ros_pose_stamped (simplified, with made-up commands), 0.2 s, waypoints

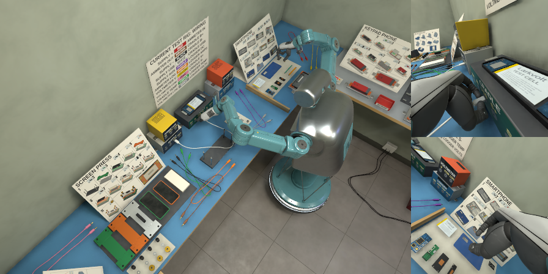R 468 -309 221, 0 4 -100, 100 -7 0, 11, tips 15 28 124, 15 65 125, 6 44 75. L 753 235 26, 53 -9 -84, -22 -98 -4, 1, tips 17 -34 106, 18 -57 108, 7 -45 62. Base. Camera 187 1122 1474, 27 -46 -85, -86 -50 -1
right_pose: {position: {x: 0.4684, y: -0.3088, z: 0.2215}, orientation: {x: -0.731, y: -0.682, z: -0.013, w: 0.014}}
right_gripper: {position: 0.0109}
right_thumb: {thumb_x: 0.0152, thumb_y: 0.0284, thumb_z: 0.1241}
right_index: {index_x: 0.0153, index_y: 0.0649, index_z: 0.1253}
right_middle: {middle_x: 0.0062, middle_y: 0.0438, middle_z: 0.0746}
left_pose: {position: {x: 0.7533, y: 0.2345, z: 0.0262}, orientation: {x: 0.953, y: -0.111, z: 0.281, w: 0.012}}
left_gripper: {position: 0.0014}
left_thumb: {thumb_x: 0.0166, thumb_y: -0.0344, thumb_z: 0.1063}
left_index: {index_x: 0.0184, index_y: -0.0569, index_z: 0.1081}
left_middle: {middle_x: 0.0067, middle_y: -0.0448, middle_z: 0.0623}
base: {forward: 0.0000, left: 0.0000, turn_left: 0.000}

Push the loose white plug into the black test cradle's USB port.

right_pose: {position: {x: 0.4693, y: -0.3091, z: 0.2206}, orientation: {x: -0.731, y: -0.682, z: -0.013, w: 0.014}}
right_gripper: {position: 0.0114}
right_thumb: {thumb_x: 0.0148, thumb_y: 0.0277, thumb_z: 0.1242}
right_index: {index_x: 0.0144, index_y: 0.0651, index_z: 0.1256}
right_middle: {middle_x: 0.0062, middle_y: 0.0437, middle_z: 0.0746}
left_pose: {position: {x: 0.7530, y: 0.2331, z: 0.0272}, orientation: {x: 0.952, y: -0.114, z: 0.283, w: 0.014}}
left_gripper: {position: 0.0001}
left_thumb: {thumb_x: 0.0176, thumb_y: -0.0394, thumb_z: 0.1033}
left_index: {index_x: 0.0194, index_y: -0.0509, index_z: 0.1051}
left_middle: {middle_x: 0.0068, middle_y: -0.0446, middle_z: 0.0629}
base: {forward: 0.0000, left: -0.0001, turn_left: 0.000}
